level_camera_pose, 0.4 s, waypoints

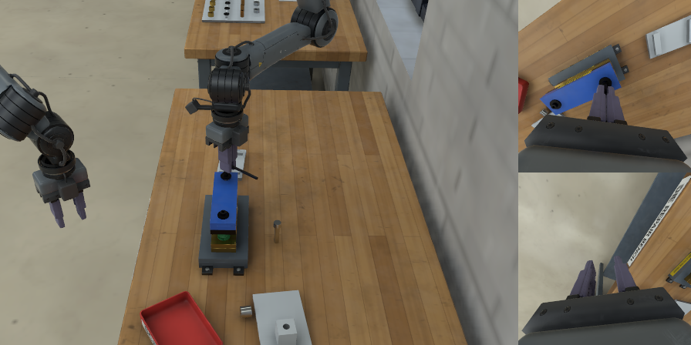R -381 820 887, 0 100 0, 81 0 58, 36. L -55 798 1046, 0 100 0, 60 0 80, 5. Base. Camera 963, 1 62 79, 100 -2 0
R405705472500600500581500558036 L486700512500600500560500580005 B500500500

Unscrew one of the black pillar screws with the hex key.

L486696511500600500528500596000
